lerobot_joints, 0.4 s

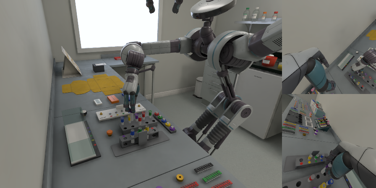R joints 113 13 -87 101 68 -56 28, 629 281 142, 2 5 -100, 42 91 5, 5, tips 21 45 153, 34 71 154, 9 70 154. L joints 39 117 26 108 113 -80 29, 534 426 583, 0 0 -100, -100 0 0, 36, tips 21 -19 153, 22 -97 154, 8 -54 93. Torso joints 429. Base. Camera 704 1020 544, -15 -90 -40, -99 16 1
{"right_j1.pos": 112.6, "right_j2.pos": 12.9, "right_j3.pos": -86.8, "right_j4.pos": 101.3, "right_j5.pos": 68.0, "right_j6.pos": -56.3, "right_j7.pos": 27.8, "right_grip.pos": 4, "right_thumb_x.pos": 21.4, "right_thumb_y.pos": 45.3, "right_thumb_z.pos": 152.6, "right_index_x.pos": 33.9, "right_index_y.pos": 70.7, "right_index_z.pos": 154.2, "right_middle_x.pos": 9.0, "right_middle_y.pos": 69.9, "right_middle_z.pos": 153.9, "left_j1.pos": 38.8, "left_j2.pos": 117.4, "left_j3.pos": 26.1, "left_j4.pos": 108.4, "left_j5.pos": 112.6, "left_j6.pos": -80.1, "left_j7.pos": 28.6, "left_grip.pos": 31, "left_thumb_x.pos": 21.4, "left_thumb_y.pos": -18.8, "left_thumb_z.pos": 153.2, "left_index_x.pos": 21.7, "left_index_y.pos": -96.8, "left_index_z.pos": 154.4, "left_middle_x.pos": 8.3, "left_middle_y.pos": -54.4, "left_middle_z.pos": 92.9, "t1.pos": 428.7, "forward.pos": 0.0, "left.pos": 0.0, "turn_left.pos": 0.0}

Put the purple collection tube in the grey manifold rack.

{"right_j1.pos": 114.9, "right_j2.pos": 2.8, "right_j3.pos": -84.8, "right_j4.pos": 87.7, "right_j5.pos": 72.3, "right_j6.pos": -57.2, "right_j7.pos": 23.1, "right_grip.pos": 0, "right_thumb_x.pos": 22.5, "right_thumb_y.pos": 55.2, "right_thumb_z.pos": 149.6, "right_index_x.pos": 32.7, "right_index_y.pos": 65.1, "right_index_z.pos": 152.4, "right_middle_x.pos": 8.8, "right_middle_y.pos": 65.4, "right_middle_z.pos": 151.9, "left_j1.pos": 38.8, "left_j2.pos": 117.4, "left_j3.pos": 26.0, "left_j4.pos": 108.7, "left_j5.pos": 112.5, "left_j6.pos": -80.1, "left_j7.pos": 28.8, "left_grip.pos": 31, "left_thumb_x.pos": 21.2, "left_thumb_y.pos": -18.8, "left_thumb_z.pos": 153.1, "left_index_x.pos": 21.7, "left_index_y.pos": -97.1, "left_index_z.pos": 154.4, "left_middle_x.pos": 8.3, "left_middle_y.pos": -54.5, "left_middle_z.pos": 92.2, "t1.pos": 429.9, "forward.pos": 0.0, "left.pos": 0.0, "turn_left.pos": 0.0}
